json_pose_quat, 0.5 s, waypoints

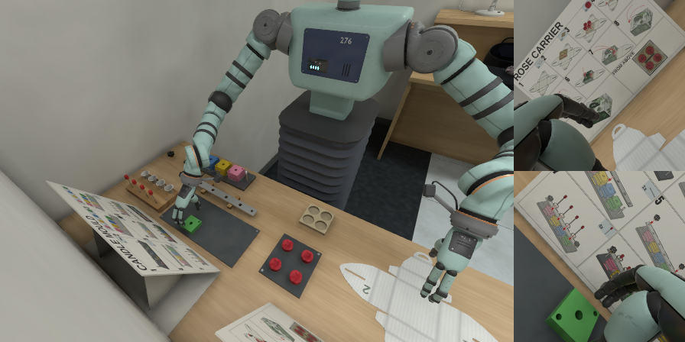R 559 -224 851, -1 0 -100, 100 -1 -1, 58, tips 13 4 105, 18 74 105, 3 74 105. L 450 401 981, 0 0 -100, -100 0 0, 81, tips 13 10 103, 18 -89 104, 3 -89 105. Base. Camera 813 236 1467, -60 -43 -67, -56 83 -3
{"right": {"position": [0.559, -0.224, 0.851], "rotation": [0.001, -0.710, -0.704, 0.003], "gripper": 0.058, "thumb": [0.013, 0.004, 0.105], "index": [0.018, 0.074, 0.105], "middle": [0.003, 0.074, 0.105]}, "left": {"position": [0.450, 0.401, 0.981], "rotation": [0.001, 0.707, -0.707, -0.001], "gripper": 0.081, "thumb": [0.013, 0.010, 0.103], "index": [0.018, -0.089, 0.104], "middle": [0.003, -0.089, 0.105]}, "base": [0.000, 0.000, 0.000]}

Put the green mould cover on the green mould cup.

{"right": {"position": [0.572, -0.217, 0.848], "rotation": [-0.002, -0.710, -0.704, 0.000], "gripper": 0.059, "thumb": [0.013, 0.003, 0.105], "index": [0.018, 0.075, 0.105]}, "left": {"position": [0.450, 0.401, 0.982]}}
